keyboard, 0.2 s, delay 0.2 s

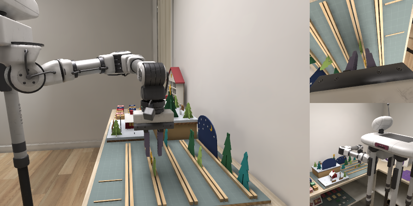R -6 249 590, 0 100 0, -99 0 -13, 24. Base. Camera 334, 0 17 98, 100 1 0

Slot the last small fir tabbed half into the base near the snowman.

> f16
